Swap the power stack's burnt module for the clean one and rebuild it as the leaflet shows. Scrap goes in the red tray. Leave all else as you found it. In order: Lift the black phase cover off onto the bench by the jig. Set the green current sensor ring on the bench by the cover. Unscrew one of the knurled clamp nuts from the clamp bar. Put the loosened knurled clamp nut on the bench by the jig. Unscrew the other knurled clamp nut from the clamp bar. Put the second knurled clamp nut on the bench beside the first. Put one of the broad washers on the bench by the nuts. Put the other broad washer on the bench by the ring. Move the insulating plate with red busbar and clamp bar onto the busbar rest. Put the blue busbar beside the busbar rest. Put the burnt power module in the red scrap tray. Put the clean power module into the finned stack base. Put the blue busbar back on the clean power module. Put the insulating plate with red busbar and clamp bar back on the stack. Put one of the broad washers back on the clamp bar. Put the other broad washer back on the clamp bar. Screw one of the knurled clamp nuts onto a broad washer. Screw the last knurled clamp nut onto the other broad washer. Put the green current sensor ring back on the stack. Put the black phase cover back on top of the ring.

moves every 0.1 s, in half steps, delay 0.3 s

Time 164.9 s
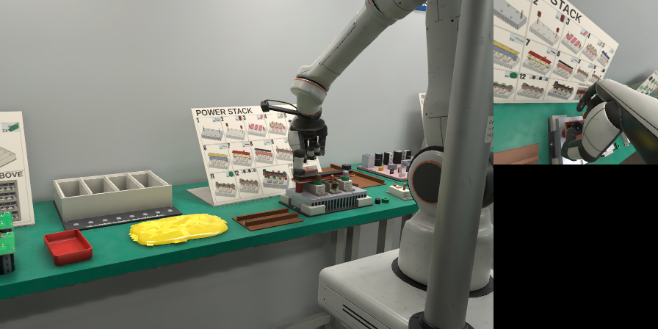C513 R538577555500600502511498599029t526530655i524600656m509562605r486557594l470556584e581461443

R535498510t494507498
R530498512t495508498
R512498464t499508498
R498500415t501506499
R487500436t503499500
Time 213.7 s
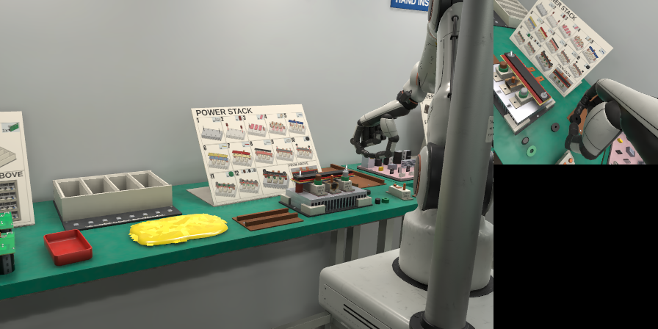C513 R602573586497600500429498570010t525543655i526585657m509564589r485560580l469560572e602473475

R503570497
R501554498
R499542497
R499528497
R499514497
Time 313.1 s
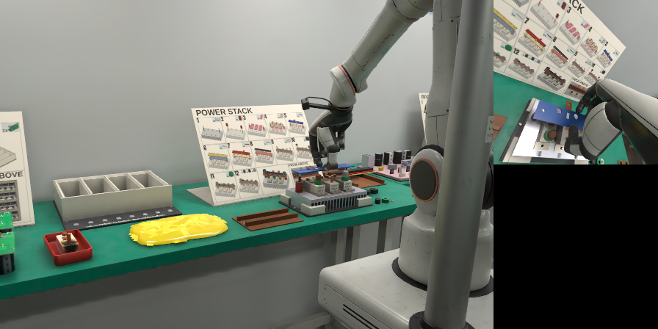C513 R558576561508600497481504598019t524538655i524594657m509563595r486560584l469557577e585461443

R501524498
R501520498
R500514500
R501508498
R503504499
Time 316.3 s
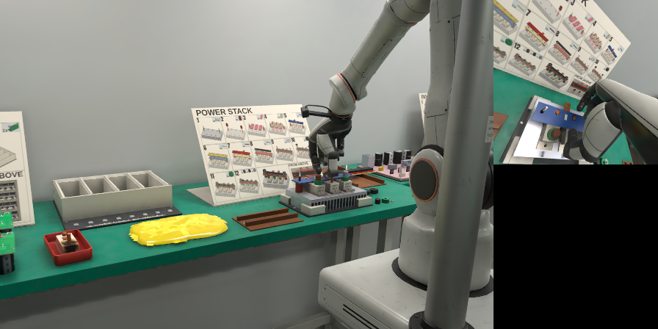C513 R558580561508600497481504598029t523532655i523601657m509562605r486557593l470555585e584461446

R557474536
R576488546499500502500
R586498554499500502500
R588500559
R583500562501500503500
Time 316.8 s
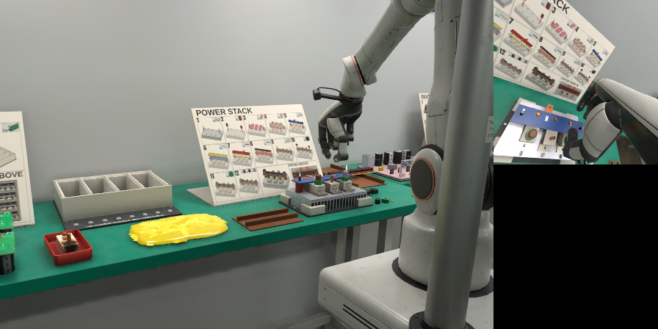C513 R567570567507600497481504598028t523532654i523601657m509562605r486557593l470555585e586461443

R578500564
R577500570502500501500
R570500572502502501500
R563500579504502502500
R553498586504500502500
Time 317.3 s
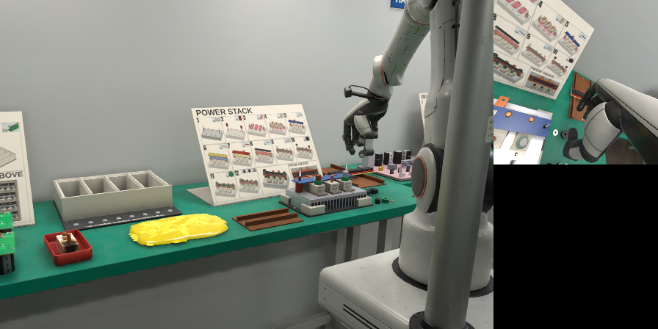C513 R590570584504600496481504598028t523532654i523601657m509562605r486557593l470555585e590464458

R540498592503500503500
R521498597
R500500597
R480500598504500502500
R468514584
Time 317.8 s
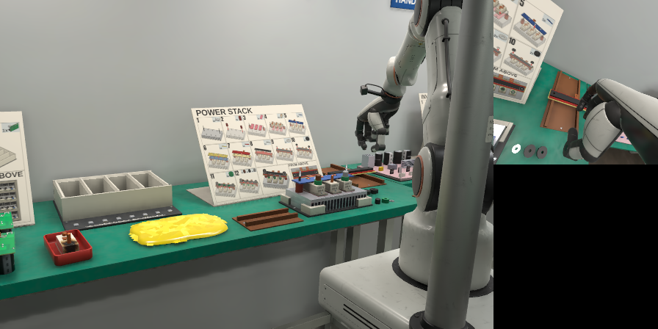C513 R605570607502600496480504598028t523532654i523601657m509562605r486557593l470555585e597474479

R467538566
R470564546
R481582527
R489578511
R495558502
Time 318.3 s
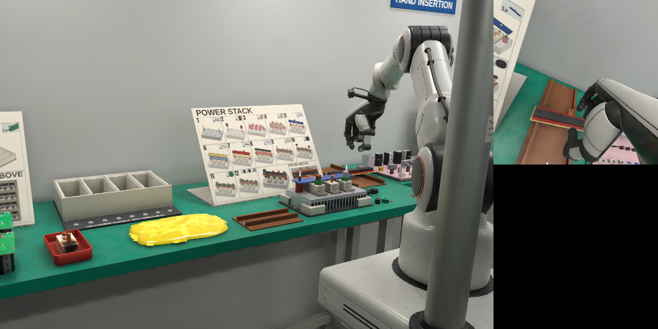C513 R600576630500600496480504598028t523532654i523601657m509562605r486557593l470555585e598493499

R496532498
hold
R497500497502500501500
hold
hold
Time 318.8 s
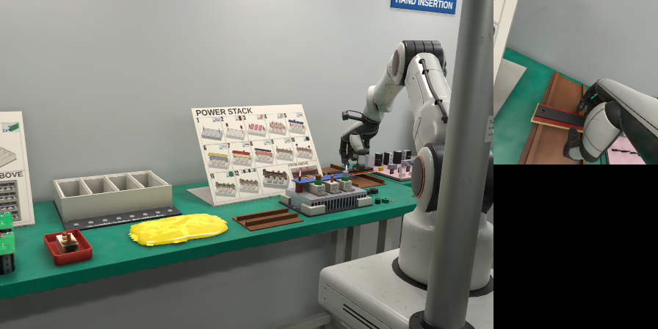C513 R598592633501600497480503598028t523532654i523601657m509562605r486557593l470555585e597500505

hold
hold
R499496497
hold
R499496497
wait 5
R498508499
R497520501502498501500
R497526501
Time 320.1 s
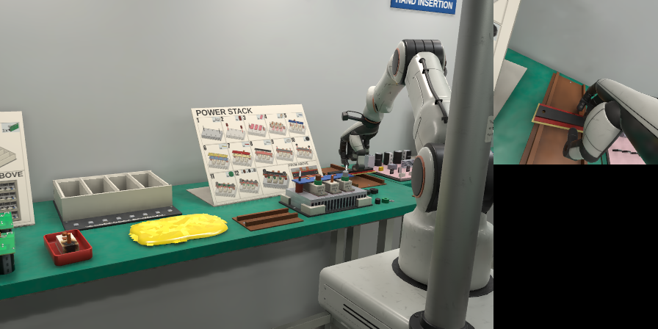C513 R597592633500600498480502598028t523532654i523601657m509562605r486557593l470555585e597500504

R501522498
R501512498
R501502498501500498500
hold
hold
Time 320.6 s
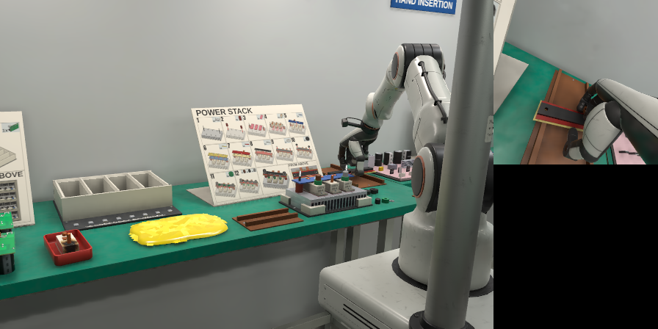C513 R597597634500600498479502598028t523532654i523601657m509562605r486557593l470555585e597502506

Rt500505500i500497500
Rt501508500i501495500
Ri501495500
Rt500501500i500499500
Rt500501499i500497498m500500498r500500499l501500499
Rt500503499i500496498m500500496r499501496l501501496
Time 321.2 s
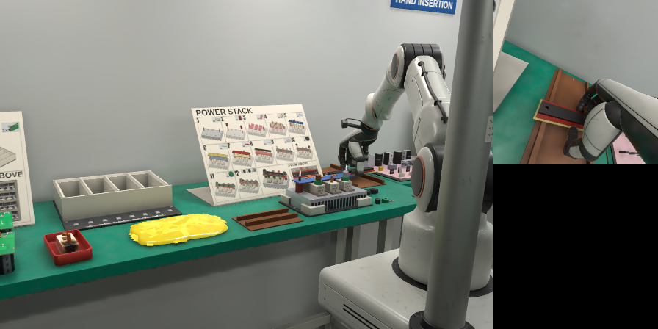C513 R597598634501600498479502598024t524535655i524598657m509562605r486557593l470555585e597502506

Rm500500495r500500496
Rm500500495r500500496l500500496
Rm500500496r500501496l500500497
Rm500500496l500501497
Rr499501498
hold
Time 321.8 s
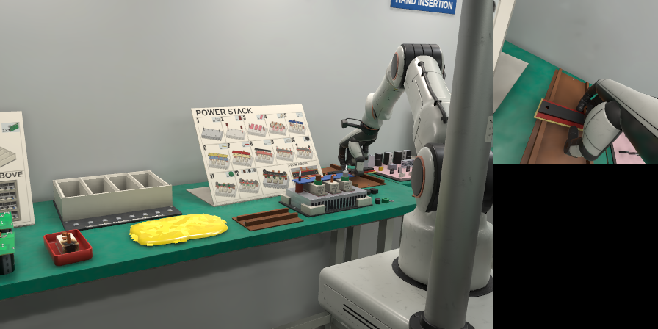C513 R597597634501600498479502598022t523536654i524598656m509562600r486557589l470556581e597502506

R499494497
R499488497
R499480497
R501472498t501503499i501497499r500501499l501500499
R501450498
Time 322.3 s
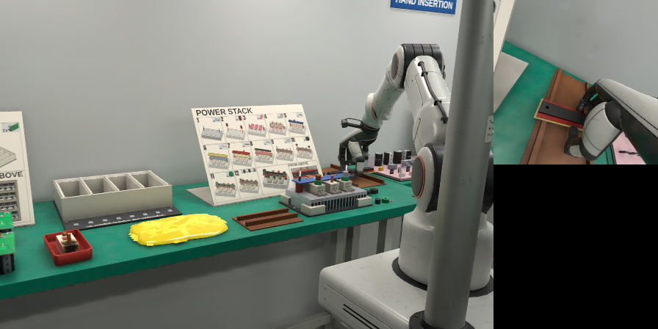C513 R597597634501600498479502598022t523537654i524598656m509562596r486558586l469557578e597502506

R502432496
R503414493t500503499
R507410483
R515416469
R521428454
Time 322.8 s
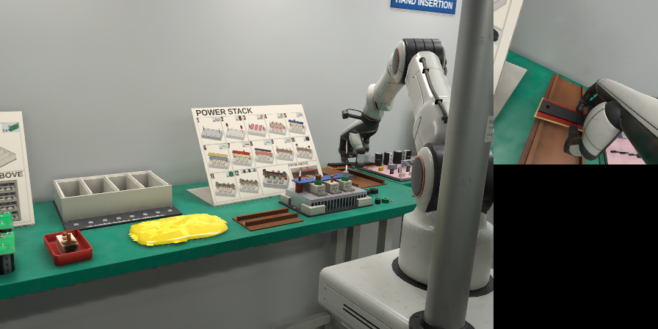C513 R597588634501600499479502598020t524537655i524596656m509562596r486559585l470557577e597499503

R527452438
R526478424
R519494415
R506496412497500501500
R489496409
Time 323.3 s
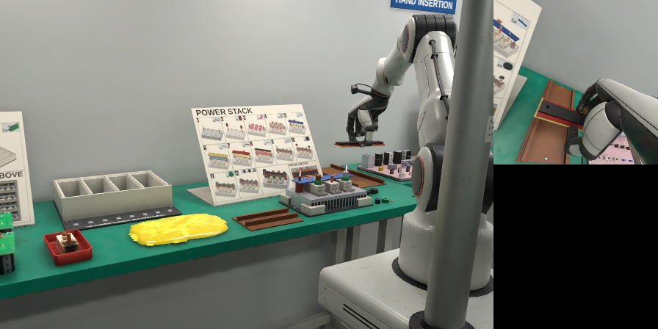C513 R602569624501600499480501598020t524538655i524596656m509562596r486559585l470557577e598486493

R476496410
R462496418
R452498420
R444496425
R440496430498502499500
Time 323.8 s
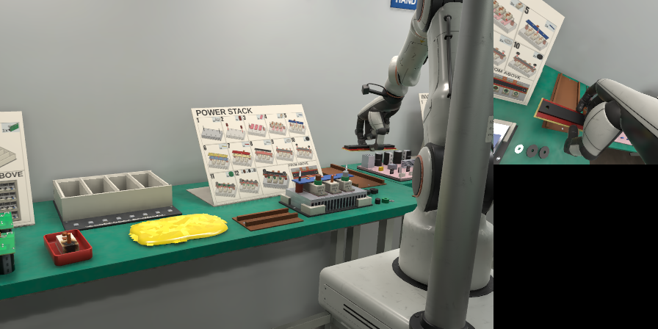C513 R602568601500600500480500598020t524538655i524596656m509562596r486559585l470557577e596471474

R438496436
R434498439
R431496442
R429496445
R429496447
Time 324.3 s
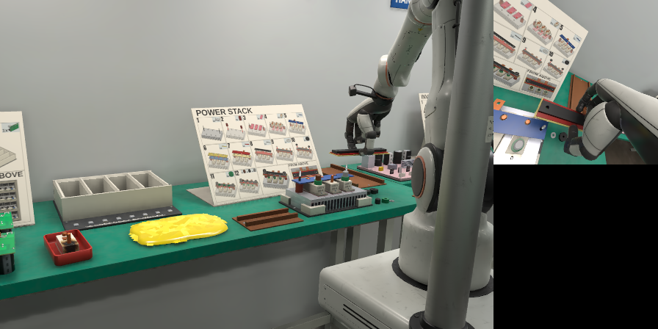C513 R588568582501600500481501598020t524538655i524596656m509562596r486559585l470557577e590463456

R428498449
R429498452
R433502458
R452510470
R476518484
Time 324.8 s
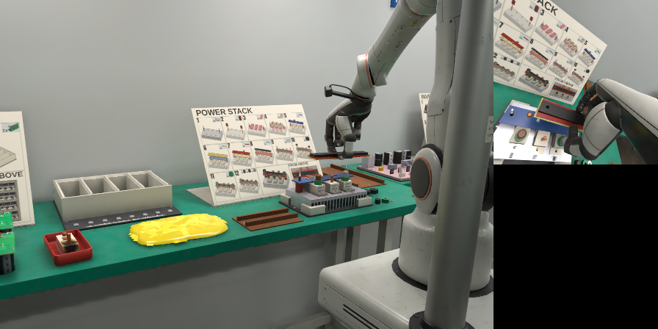C513 R568569567501600499481501598020t524538655i524596656m509562596r486559585l470557577e587460443

R491514494
hold
hold
hold
hold
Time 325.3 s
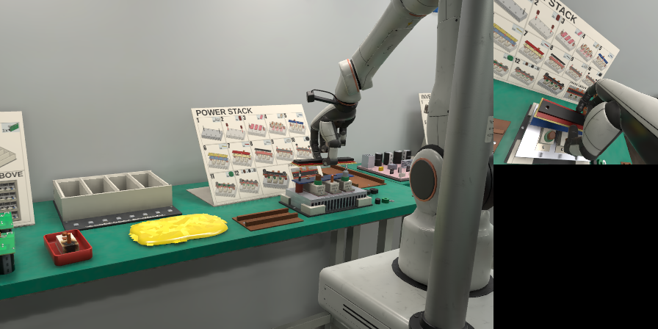C513 R557572560501600498481502598020t524538655i524596656m509562596r486559585l470557577e586460440

hold
Rt501504498i500497500
R503498499
hold
R503498499
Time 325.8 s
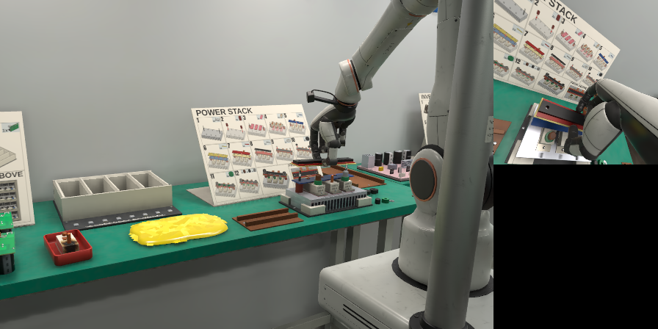C513 R557572560500600498481502598020t524538655i524596656m509562596r486559585l470557577e586460440

hold
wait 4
R501500498501498498500
R501502498504494495500
R499504497504492495500
R500504496504492495500
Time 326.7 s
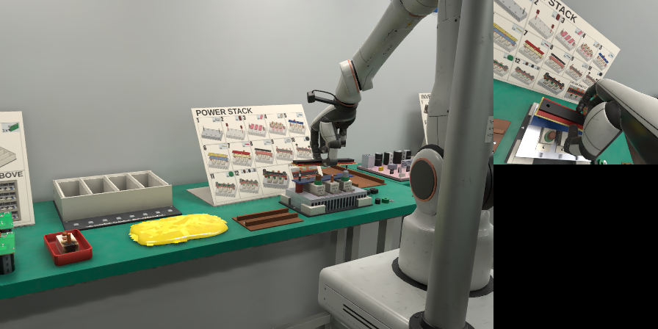C513 R557572560500600498481502598020t525538654i524597657m509562596r486559585l470557577e586460440

R502506496
R501506498503498499500
R501506498t499503499i500496498
R501504498
R500502500
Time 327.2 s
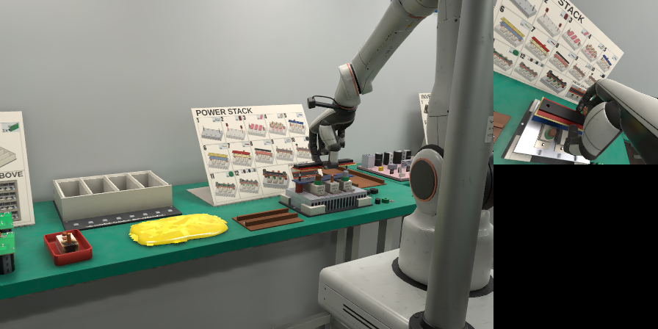C513 R558574560505600501475500597020t525538654i524597657m509562596r486559585l470557577e586460440

hold
hold
R501496498
hold
hold
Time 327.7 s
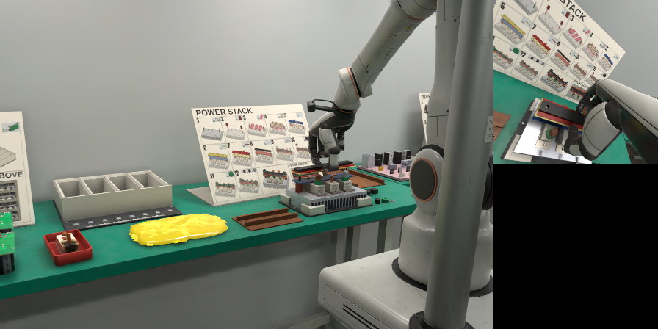C513 R558576560505600502475499597020t524538654i524596657m509562596r486559585l470557577e586460441

R501502498
R501512498
R501518498
R501520498
R501518498
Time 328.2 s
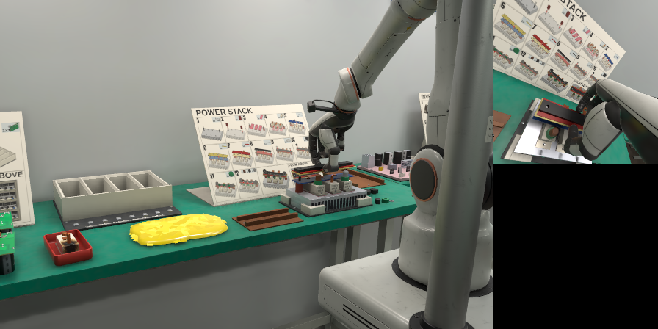C513 R558577560505600502475499597020t524538654i524596657m509562596r486559585l470557577e586460441

R501514498
R501506498
hold
hold
R503500499t500502500i500497499
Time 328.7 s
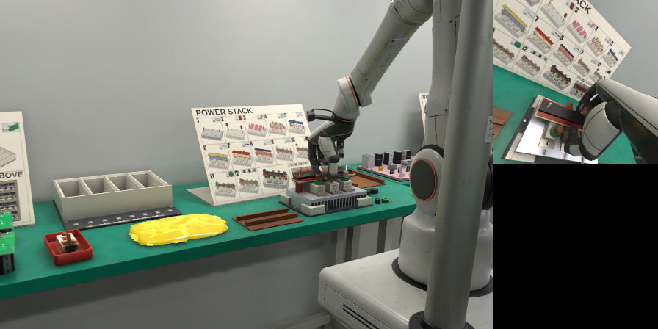C513 R557582560505600502475499597020t524538654i524597657m509562596r486559585l470557577e585461444

Rt500501500i500499500
R501498498t500499500i500501500
Rt500498500i500502500
Rt500497500i500503500
Rt500497500i500503500
Rt499495501i499504501m500500502r500500501l500500501
Rm500500505r500500503l500499502
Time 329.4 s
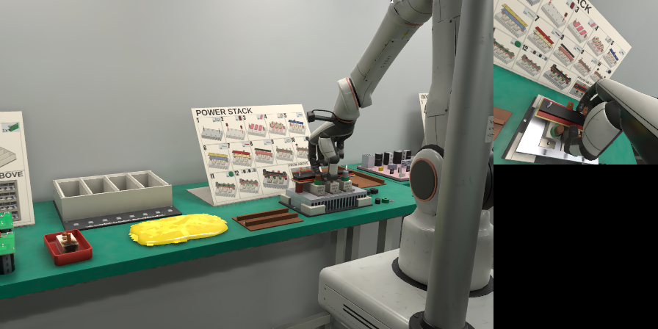C513 R557582560504600502475499597021t524537655i524598657m509562596r486559585l470557577e585461444

Rm500500507
Rm500500506r500500503l500500502
Rm500500504r500500503l501500502
Rr500500503l501500502
Rr500500503l501500502
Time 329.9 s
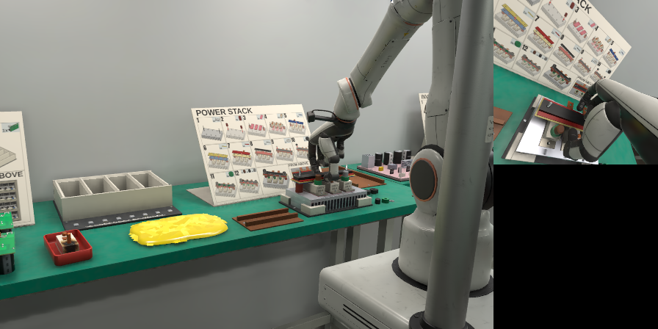C513 R557582560505600502475499597029t523532656i523602658m509562601r486559587l469556579e585461444

Rr500500503l500500502
Rr500499502l500500502
R500496500t501503499i501497498r500499502l501499502
R500482500t501508499i501492499r500499501
R502466501t501511499i501488499
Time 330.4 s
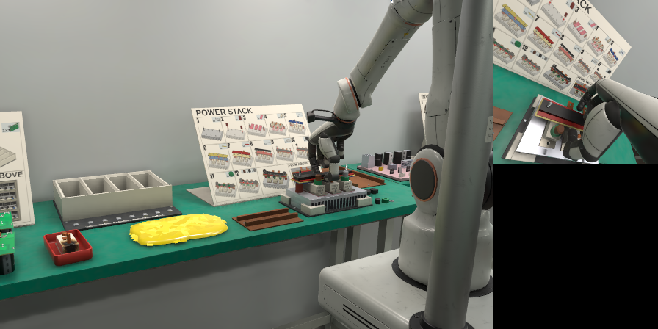C513 R557582560505600502475499597030t523531656i523602658m509562605r486559592l469556583e585461444

R504452500t501509500i502488500
R511450505t501508500i501495500
R532460517499504502500t500496500
R557474534498508504500t500497499i500498499m500500499r500500499l500500499
R577490544498510504500t500498500i500498500m500500501r500499500l500500501
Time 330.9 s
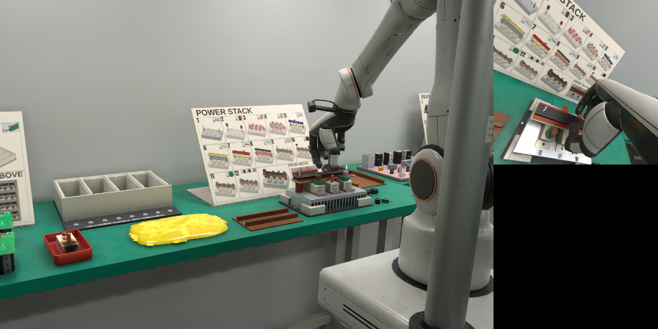C513 R558575560505600502475499597011t524543655i525589657m509562605r486557594l470555584e586460441

R587498551500512504500t500506500i500498500l500500501
R591502552501512503500t500503500i500499500m500500501
R582512548501512503500t500504499i500496499m500500497r500501498l500501498
R569540539502510501500t500499500i500499500m499500500r500501500l501500500
R552570527502508501500t500502499i500498499m499500500r500500499l501500499
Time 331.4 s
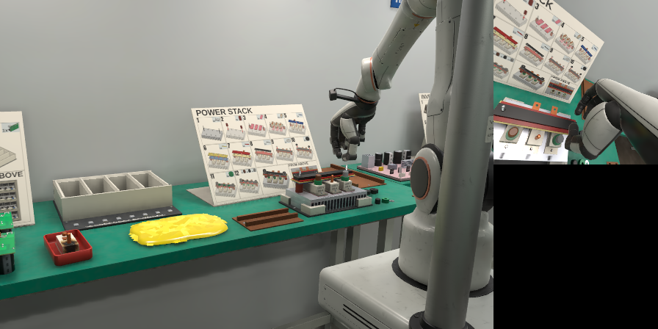C513 R576570571501600501483499599009t524544655i525587657m509562605r486557594l470555585e587461445

R531592515t500501500i500501500m500500502r500500501l500500501
R517594507
R506580500503502497500t500501501l500500501
R501554498
R497524497
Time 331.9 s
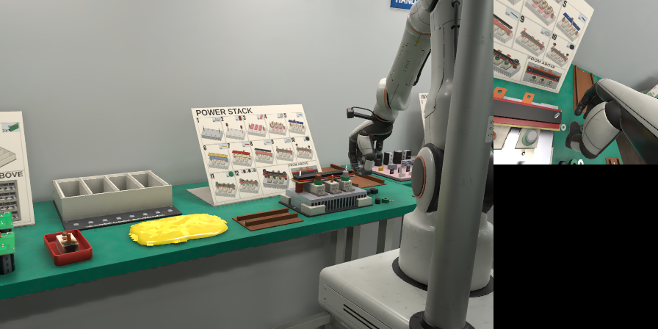C513 R590586579499600501490499599006t524546654i525586656m509561605r486557593l470556584e591465460

R499506497
R499498497
hold
hold
hold
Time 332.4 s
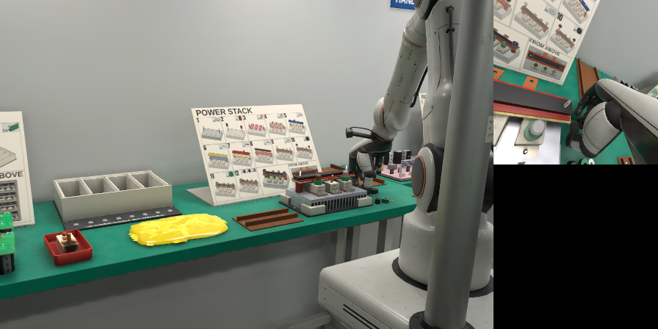C513 R591596580500600502491498600006t525547655i525586656m509561605r486557594l470556585e592468467

hold
hold
R498498499
R496498498
hold
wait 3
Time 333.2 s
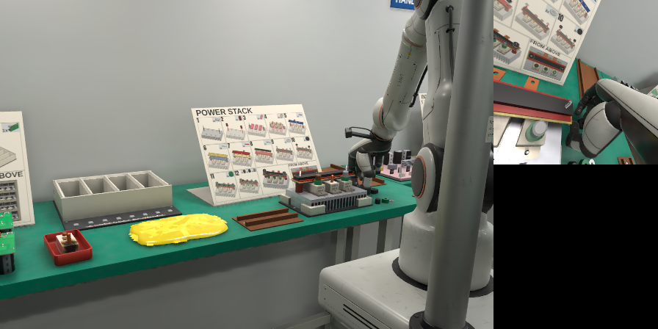C513 R590596580500600502491498600006t525547655i525586656m509561605r486557594l470556585e591467467

hold
hold
R502512496
R502526496
R502528496
R499518497
R501508498
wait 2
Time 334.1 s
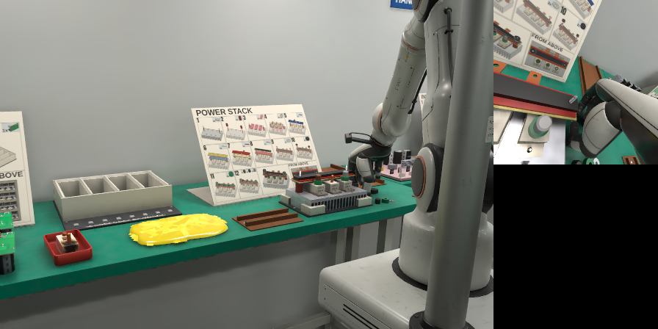C513 R591601579500600502491498600006t525547655i525586656m509561605r486557594l470556585e592469469

Rt500502500i500498501
Rt500505500i500496501
hold
Rt500504500i500496501
Rt500503500i501496500
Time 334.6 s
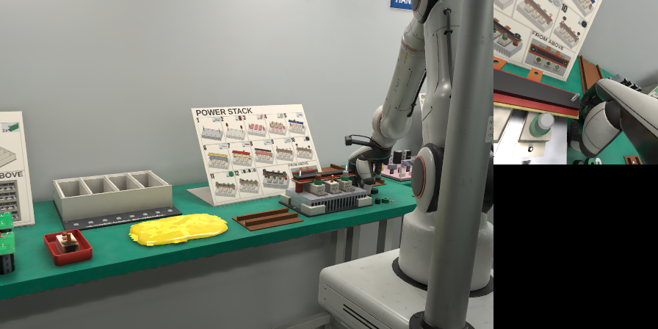C513 R591601579500600502491498600004t525548655i525585656m509561605r486557594l470556585e592469470

Rt500500499i500499499m500501500l501500499
Rt500502498i500497498m500500496r500500496l501500496
Rm500499495
Rt500503499m500500495r500500496l501500496
Rm500500495r500500496l501501496
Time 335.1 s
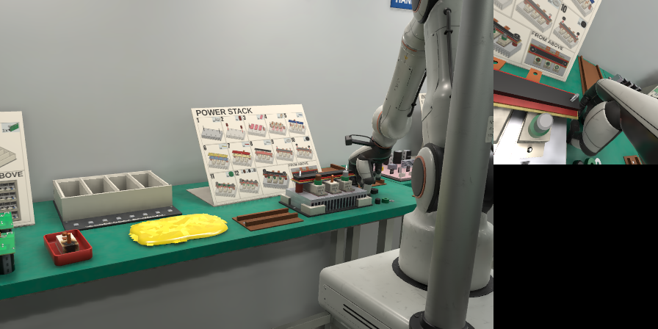C513 R591601580500600502491498600000t525551655i526583656m509562605r486557593l470556584e592469470

Rm500500495r500500496
Rm500500496r500501496l500501497
Rm500500496r499501496l500501497
R499500497
R499490497m500501497r499502498l500501498
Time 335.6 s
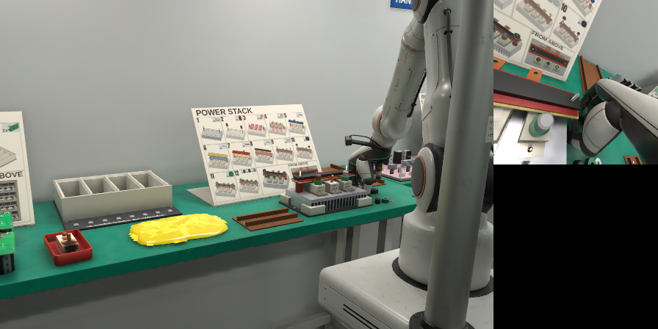C513 R591601579500600502491498600000t524551654i526583656m509561596r486557586l470557578e592469470

R499478497
R498458499m500501499r500502499
R498440499t500502499i500498500m500500501r500501500l501500501
R495420496m500500503r500500502l501499502
R490408492499502502500m500500504
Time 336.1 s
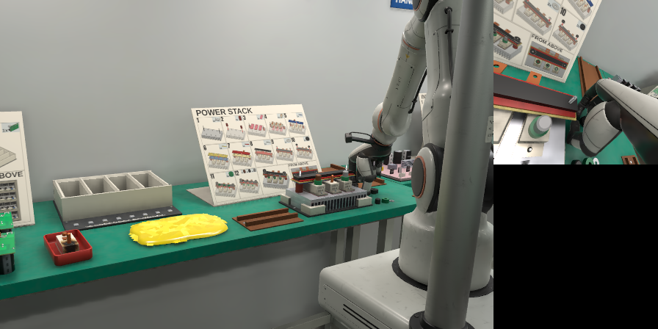C513 R591598579500600502491498600000t524551655i526583656m509562592r486559582l469558574e592468468

R480406485i501497499r500499502l500499502
R467414480498504499500t501503499m500500501l500500501
R449440471498506499500m500500499r500500499l500500499
R435468463498508499500i500496498m500500498r500501498l501501498
R423490456498508499500t500504499m500501497r500501497
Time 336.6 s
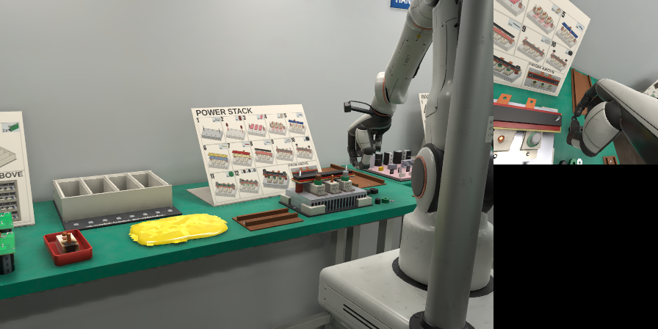C513 R587576577499600503492497600000t524551654i526582657m509562596r486559585l469557577e590463455

R414496450498508499500
R411498449500508500500l500500499
R411498449500510500500
R413500449497510501500
R413502449497510501500
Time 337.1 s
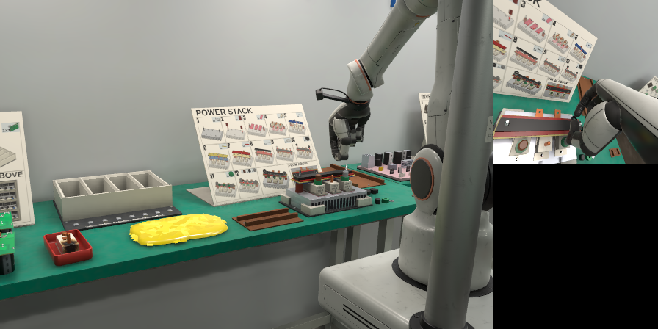C513 R567570566500600503500497600000t524551655i526582657m509563592r486560582l470558575e587460441

R418502452497508501500
R430504459499508502500
R457514474
R479522487
R493518495
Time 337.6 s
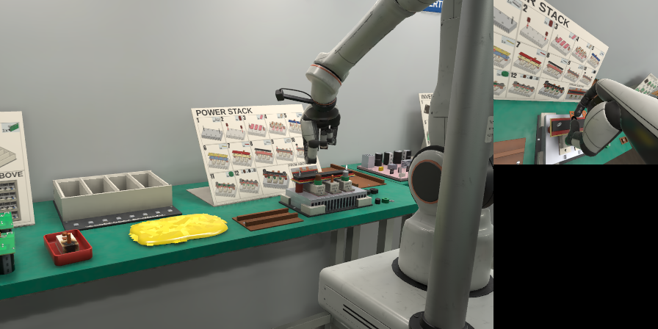C513 R544570553501600503509497600000t524551655i526582657m509563592r486559582l469558574e586460435

R501506498497500501500t501503498i501497498
Ri501497499m500499502r500500502l501500502
Rm500499503
Rr500500503l501499502
R500498500t500502499m500500502l500499502
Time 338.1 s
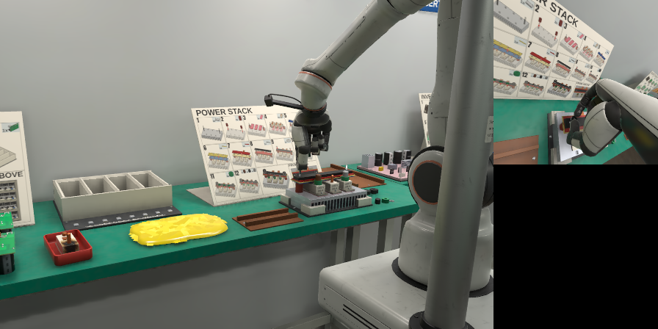C513 R540573550500600502511498599001t525551655i526582657m509563592r486559582l469558574e585460436

hold
hold
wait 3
R504500500
hold
hold
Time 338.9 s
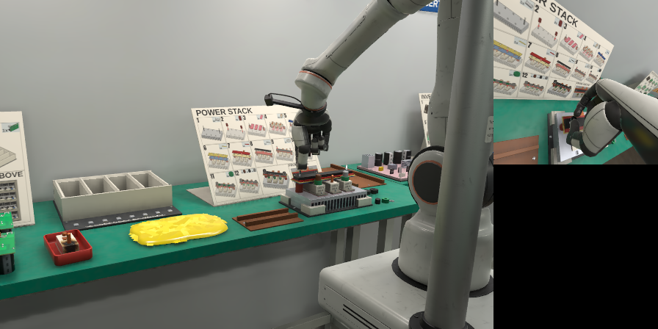C513 R540573550500600502511498599000t525551655i526582657m509562596r486559585l469557578e585460437

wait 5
R501500498
R501502498
R501506498
R501508498
R501510498
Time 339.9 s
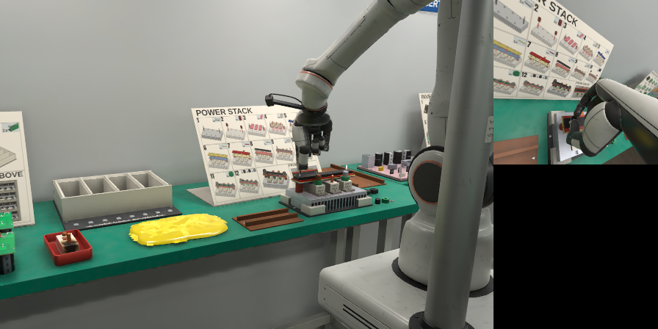C513 R540573550500600502511498599000t525551655i526582657m509562596r486559585l469557578e585460436

R500510500
R501510498
R501510498
R500510500
R500508500
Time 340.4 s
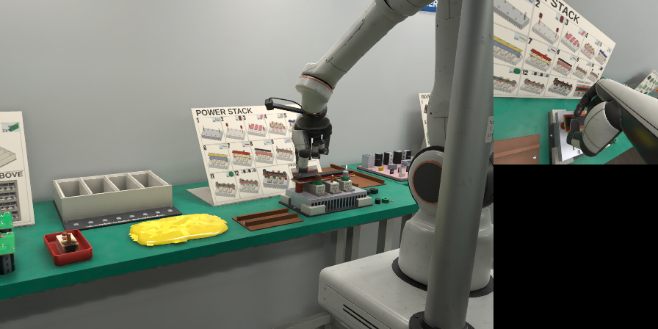C513 R540576550500600502511498599000t524551654i526581657m509562596r486559585l469557578e584460438

hold
hold
hold
Rt500501500i500499499
R501500498t500499500i500499500
Ri500501500
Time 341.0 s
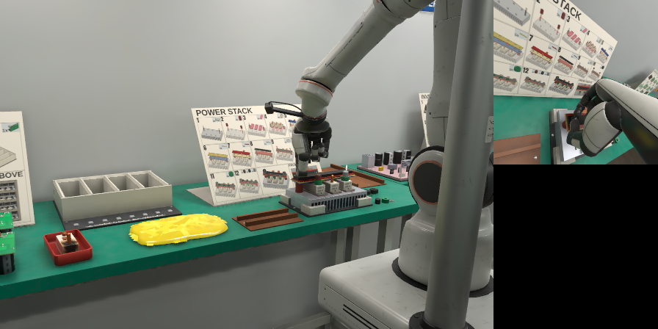C513 R540578550500600502511498599000t524551654i526581657m509562596r486559585l469557578e583460439

Rt500498500i500502500
Rt500497500i500503500
Rt500497500i499504500m500500503r500499502l500499502
Rm500499506r500498504l501498503
R502496501m500499507r500498505l501498504
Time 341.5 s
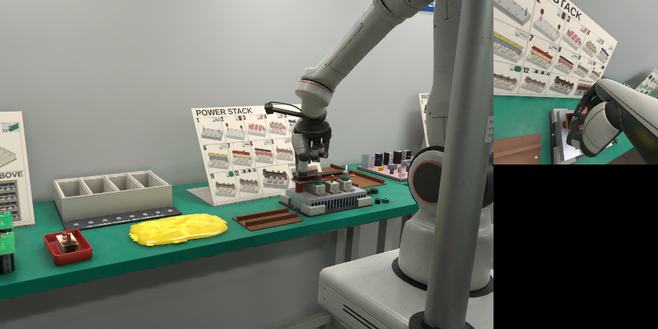C513 R540578550500600502511498599002t524550655i526583657m509562596r486559585l469557578e583460439

R502486501m499500503r500498504l501500502
R503472499m499500503r500500503l500500502
R508464501500498500500r500500503l500500502
R519464506500494500500l500500502
R541476510500486500500m500501501
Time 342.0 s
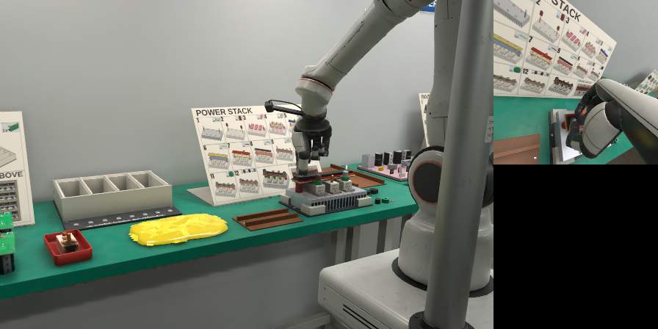C513 R540576550500600502511498599006t524547655i525587657m509561603r486556591l470555582e584460438

R562490512500478500500m500501501
R568496514499476502500l501500501
R559496513500480500500
R553498513500482500500
R549500511500484500500
